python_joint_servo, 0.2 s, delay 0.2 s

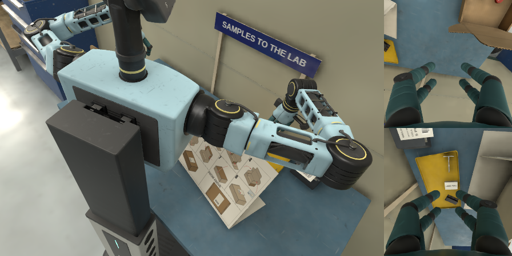R joints 76 92 -84 120 88 -74 -124, 399 -371 253, 14 10 -99, -88 47 -7, 28, tips 19 -22 131, 19 22 131, -19 22 131, -19 -22 131. L joints 66 69 -50 130 81 -100 -40, 423 251 365, 27 -1 -96, 9 100 2, 46, tips 18 31 131, 19 -31 131, -19 -31 131, -19 31 131. Torso joints 821. Base. Camera -360 -332 956, 63 25 -73, 43 -90 6
right.servo_j([1.330, 1.613, -1.459, 2.101, 1.540, -1.285, -2.172])
right.gripper.move(0.028)
right.move_thumb(0.019, -0.022, 0.131)
right.move_index(0.019, 0.022, 0.131)
right.move_middle(-0.019, 0.022, 0.131)
right.move_ring(-0.019, -0.022, 0.131)
left.servo_j([1.154, 1.202, -0.873, 2.265, 1.417, -1.738, -0.696])
left.gripper.move(0.046)
left.move_thumb(0.018, 0.031, 0.131)
left.move_index(0.019, -0.031, 0.131)
left.move_middle(-0.019, -0.031, 0.131)
left.move_ring(-0.019, 0.031, 0.131)
torso.move(0.821)
base.move(0.000, 0.000, 0.000)

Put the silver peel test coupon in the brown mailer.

right.servo_j([1.163, 1.536, -1.580, 1.903, 1.474, -1.065, -2.307])
right.gripper.move(0.027)
left.servo_j([1.155, 1.201, -0.874, 2.264, 1.417, -1.739, -0.696])
left.move_thumb(0.018, 0.031, 0.132)
